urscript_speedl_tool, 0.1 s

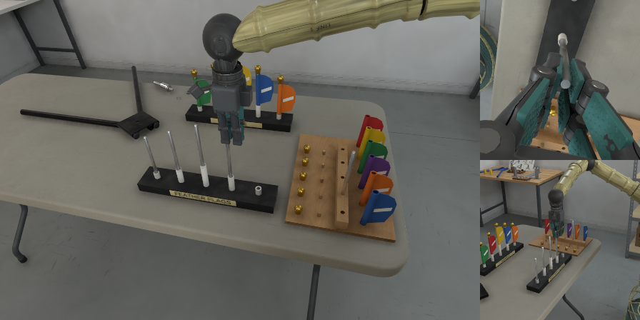R -39 432 576, 0 100 -1, 25 1 97, 9. Camera 1394, -3 66 75, 100 5 0

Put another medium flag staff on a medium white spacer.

speedl(in_tool([-0.002, -0.002, 0.053, 0.00, 0.00, 0.00]), a=5)
rq_move(255)
